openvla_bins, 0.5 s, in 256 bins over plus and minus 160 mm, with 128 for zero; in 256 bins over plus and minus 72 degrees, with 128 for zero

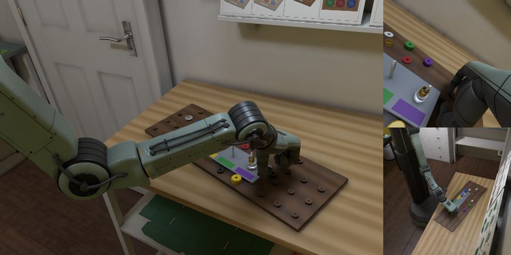R 223 114 915, 12 82 56, 75 -45 49, 14, tips 23 33 129, 23 79 130, 8 52 90, -13 49 79. Base. Camera 1473, -12 -82 -57

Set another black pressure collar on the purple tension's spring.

128 140 136 129 128 129 31 128 128 128 128 128 128 128 128 128 128 128 128 128 128 128
